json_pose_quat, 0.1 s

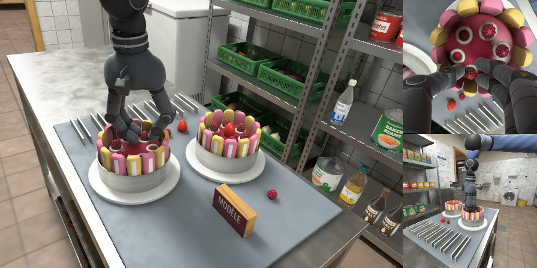R 632 -8 100, 9 -3 -100, -65 76 -8, 17, tips 0 -20 177, 15 17 177, -15 22 178. Base. Camera 370 -438 434, 59 59 -55, 74 -66 9
{"arm": {"position": [0.632, -0.008, 0.100], "rotation": [0.039, -0.348, 0.936, -0.028], "gripper": 0.017, "thumb": [0.000, -0.020, 0.177], "index": [0.015, 0.017, 0.177], "middle": [-0.015, 0.022, 0.178]}, "base": [0.000, 0.000, 0.000]}

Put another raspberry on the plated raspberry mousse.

{"arm": {"position": [0.633, -0.007, 0.122], "rotation": [0.039, -0.352, 0.935, -0.028], "gripper": 0.022, "thumb": [0.000, -0.023, 0.177], "index": [0.015, 0.020, 0.178], "middle": [-0.015, 0.023, 0.178]}}
